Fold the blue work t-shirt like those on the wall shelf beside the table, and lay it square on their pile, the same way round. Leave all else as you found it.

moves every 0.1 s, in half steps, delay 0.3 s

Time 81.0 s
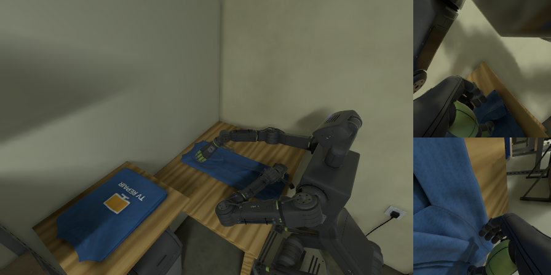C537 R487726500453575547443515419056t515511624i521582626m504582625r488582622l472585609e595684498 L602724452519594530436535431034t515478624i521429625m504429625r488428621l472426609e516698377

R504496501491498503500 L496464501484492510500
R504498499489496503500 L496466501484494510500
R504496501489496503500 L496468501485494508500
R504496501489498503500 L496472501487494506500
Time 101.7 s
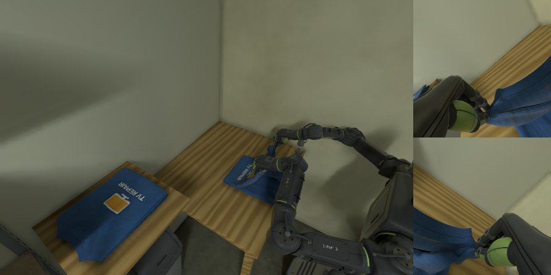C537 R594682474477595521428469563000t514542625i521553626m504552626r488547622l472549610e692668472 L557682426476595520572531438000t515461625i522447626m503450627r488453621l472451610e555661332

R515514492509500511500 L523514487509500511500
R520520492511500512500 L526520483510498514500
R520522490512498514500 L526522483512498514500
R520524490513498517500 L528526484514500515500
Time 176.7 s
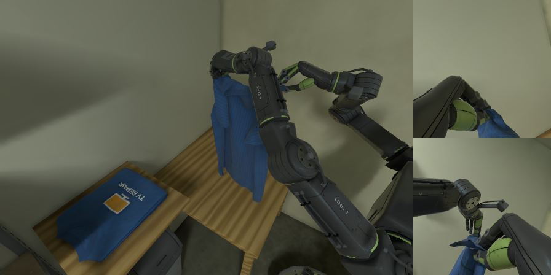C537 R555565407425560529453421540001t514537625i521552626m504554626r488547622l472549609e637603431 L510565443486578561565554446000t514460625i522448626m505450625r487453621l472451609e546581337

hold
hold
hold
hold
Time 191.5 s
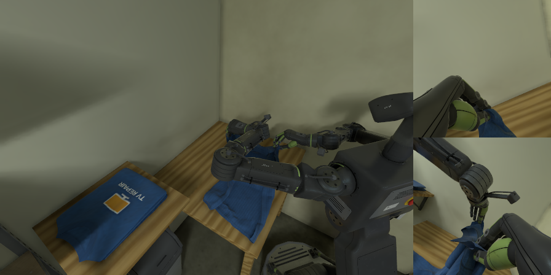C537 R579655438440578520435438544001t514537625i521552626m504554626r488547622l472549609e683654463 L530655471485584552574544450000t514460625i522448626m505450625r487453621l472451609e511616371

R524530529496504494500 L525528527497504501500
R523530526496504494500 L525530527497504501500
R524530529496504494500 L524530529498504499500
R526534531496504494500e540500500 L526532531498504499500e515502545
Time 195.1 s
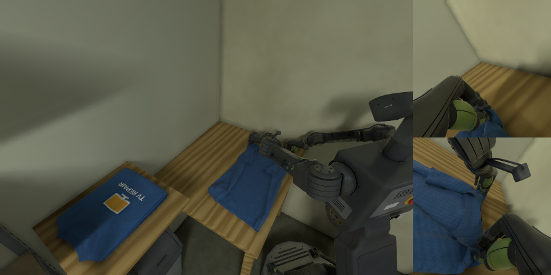C537 R628724501481598503432485571001t514537625i521552626m504554626r488547622l472549609e722655458 L577724534494592539554536424000t514460625i522448626m505450625r487453621l472451609e570653432

hold
hold
hold
hold
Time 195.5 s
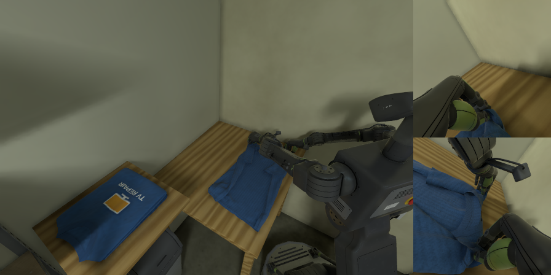C537 R627724500481598503432485571001t514537625i521552626m504554626r488547622l472549609e722655458 L577724534494592539554536424000t514460625i522448626m505450625r487453621l472451609e570653432

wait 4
R499496497t505532485i498482492m501491495r500501500l500501500 L499496496t504470486i497518492m500506496r500499501l500499500
R499494497t503519492i499493496m500499497r499507500l499507501 L499494496t503484492i498506497m499498498r500492501l499493501
R499494497t501499498i500509500m500509499r500515500l499517500 Lt502505498i499491499m499486500r500487501l499486501
R501494498t501488499i500515500m500513499r500518501l500519500 L499494497t502516500i500485499m500483501r499480500l500481500
R501494498t501486500i500516499m500513500r501511500l501513499 L499494497t502518501i500485499m500484501r500485500
R499494497m500508500r500508499l501507499 L499492497m500492501
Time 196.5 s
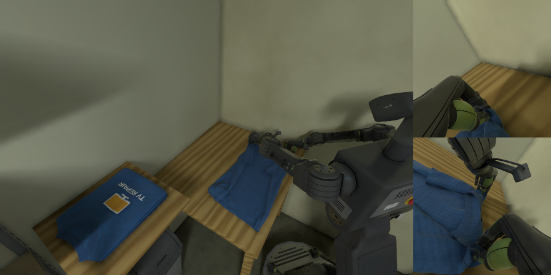C537 R627724500481598503432484571001t514537625i521552626m504554626r487549622l472551610e722655458 L577724534494592539554536424000t513459624i521447626m504449625r487451622l472449610e570653432

R499494496t500496500i500504499r500504499 L499492496t500505500i500497500l501496499
R499494496m500500501
L499494496t500499500m500501500
R499492497m500499500r500501500 L499492496
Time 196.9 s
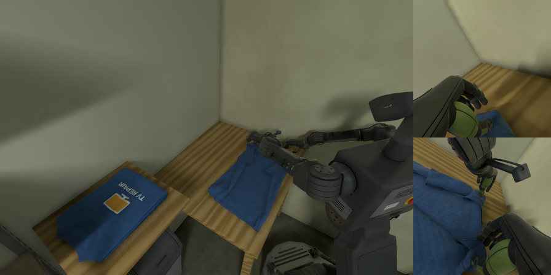C537 R627723501481598503432484571028t515526624i521568625m504569625r488565622l472569609e722654458 L577723534494592539554536424028t515475624i521431625m504431625r487432622l472431610e569652432

R501480498 L498480493e494484504
R501468498 L499468491e486472504
R499458497500500500500 L499456491
R499454497 L499454489
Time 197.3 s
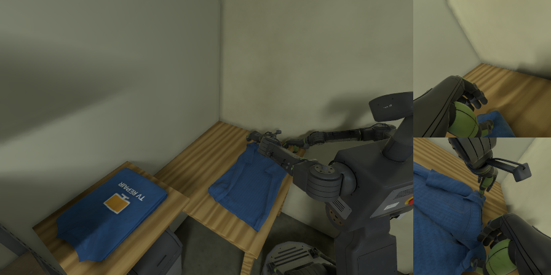C537 R627722500481598503432485571029t515525624i521569625m504569626r488568621l472570609e722654458 L577722534494592539554536424029t515475624i521432625m504431626r487432622l473429609e569651432

R499454497 L499454489
R499460497 L499458491
R499468497 L500468494
R499478497 L498480493
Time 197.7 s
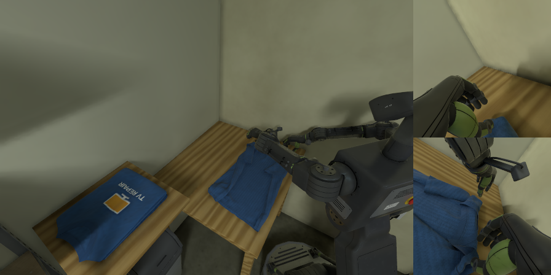C537 R628714500481598503432485571029t515525624i521569625m504568625r487569621l472570609e724649459 L577714533494592539554536424028t515475624i521432625m504432626r487432622l473429609e563645432

R499488497 L499488496
hold
hold
hold
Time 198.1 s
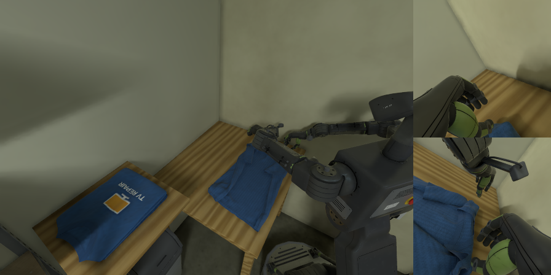C537 R627707500481598503432485571029t515525624i521569625m504568625r487569621l472570609e725646460 L577708532494592539554536424028t515475624i521432625m504432626r487432622l473429609e560640432

B499500503
B497498511
B494496523
B490494536
B487493547
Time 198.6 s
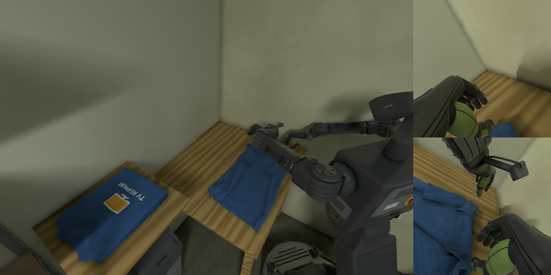C537 R627707500481598503432485571029t515525624i521569625m504568625r487569621l472570609e724646460 L577707532494592539554536424028t515475624i521432625m504432626r487432622l473429609e559640431

B484491557
B482489564
B481488570
R503498499 B480488574
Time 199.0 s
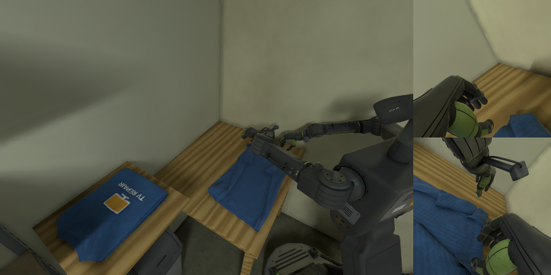C537 R617707495480598501425485564029t515525624i521569625m504568625r487569621l472570609e718646464 L563707521490592538561536430028t515475624i521432625m504432626r487432622l473429609e556640419

B480487576
B480487576
B480488573
B481489568
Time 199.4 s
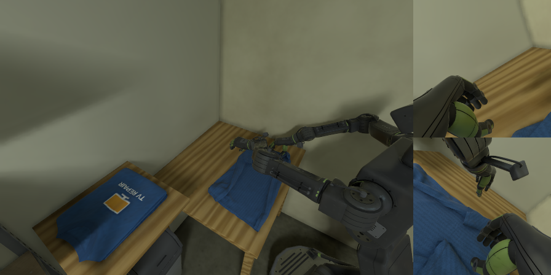C537 R597707480481598497413485547029t515525624i521569625m504568625r487569621l472570609e702646471 L540707494482592536575536444028t515475624i521432625m504432626r487432622l473429609e554640393

B483490562
B485491555
B488493545
B491495533
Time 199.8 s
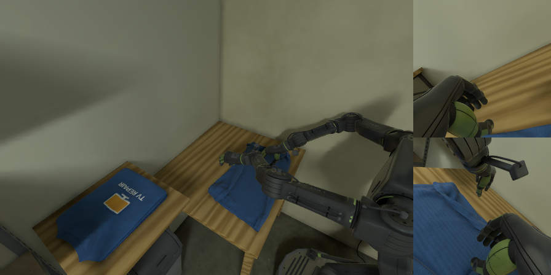C537 R581707460482598492405485526029t515525624i521569625m504568625r487569621l472570609e685646475 L521707461475592531585536462028t515475624i521432625m504432626r487432622l473429609e558640366

B494497521
B497498509
hold
hold
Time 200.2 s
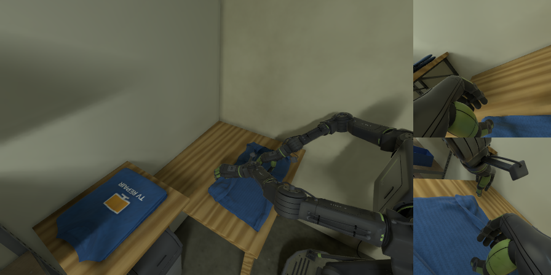C537 R573707445483598490402485513029t515525624i521569625m504568625r487569621l472570609e674646475 L514707438471592527590536475028t515475624i521432625m504432626r487432622l473429609e563640349

hold
hold
hold
R500502515501506498500t500499500i500501500m500502500r500501500l500502500 L501500492497504497500t500503500i500497500m500497500r500496500l500497500
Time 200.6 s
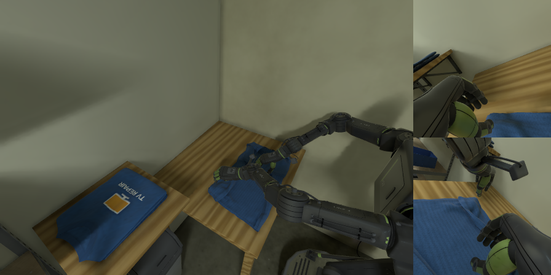C537 R572707444484598490402485511029t515525624i521569625m504568625r487569621l472570609e673646475 L513707436471592527590536476028t515475624i521432625m504432626r487432622l473429609e564640348

R495506534503512497500 L500506487493506496500
R492508544503514497500r500501500 L499510485493508496500
R493510546501514496500 L497510484492510493500
R494510553501516496500 L497510482490510493500
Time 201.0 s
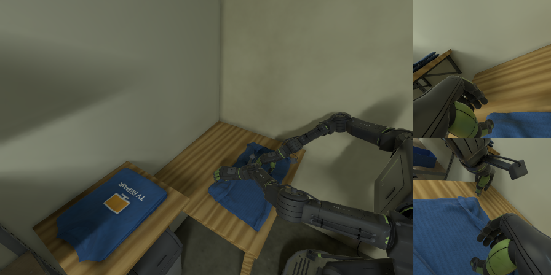C537 R572708445484598490402485513029t515525624i521569625m504569625r487569621l472571609e673646475 L513707435472592526590535475029t515475624i521431625m504431626r487431622l473428609e564640347

R493510554504518495500 L498510480490510493500
R492512556504518495500 L498512480490510491500
R492512558504518495500 L498512480488512492500
R490512558504520495500 L498512480488512492500
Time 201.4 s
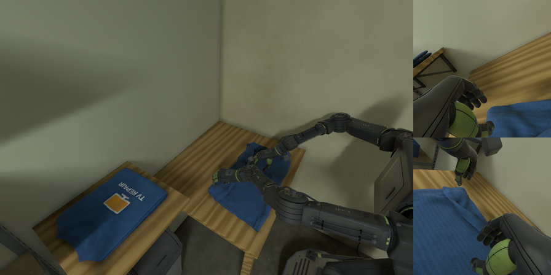C537 R570710456486599493404488523031t515524624i521570625m504570625r487570621l472572609e672646475 L512710432477595521590529466034t515478624i521429625m504429626r487428622l473426609e562639345

R490510558504520495500 L498512480490512493500
R492510558504518495500e480498491 L498512480490510493500
R493510554506518496500e476498490 L499512483490510493500
R494510553505518497500e474502489 L499510483490510491500
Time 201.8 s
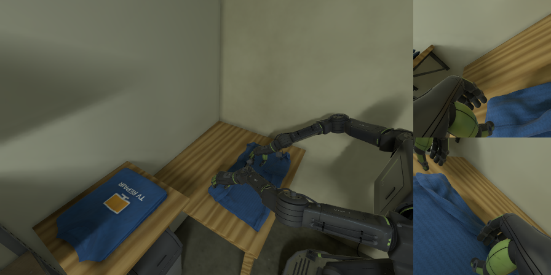C537 R569713468489599497407491535031t515524624i521570625m504570625r487570621l472572609e669647474 L512713429484597515588521458034t515478624i521429625m504429626r487428622l473426609e561639343

R495512549503516497500 L499510483490510493500
R494508544503514497500 L500508485492508493500
R494508538503512497500 L502508488494508494500e504504508
R498520520 L501518490e505514510
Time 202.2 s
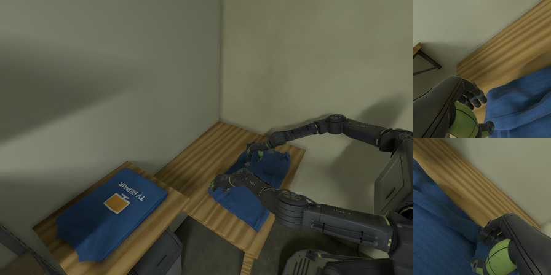C537 R567716481493600501412493547031t515524624i521570625m504570625r487570621l472572609e665647472 L511716425491599509585513450034t515478624i521429625m504429626r487428622l473426609e561639342

R501530504501502498500 L502530494e510524514
R503534499 L503536497
R501530498 L501530498
R501528496 L503526497
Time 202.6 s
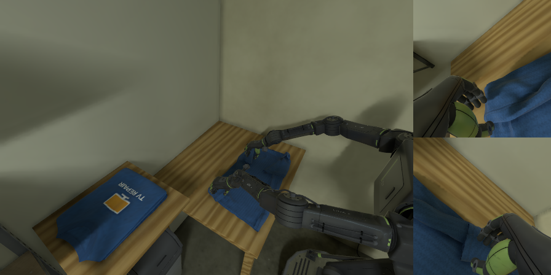C537 R566720491495600503417495556031t515524624i521570625m504570625r487570621l472572609e661648470 L511720422496600503583505444034t515478624i521429625m504429626r487428622l473426609e561640343

R501520496 L503520497
R503516497 L503516497
R503512497 L503512497
R501504498 L503506497
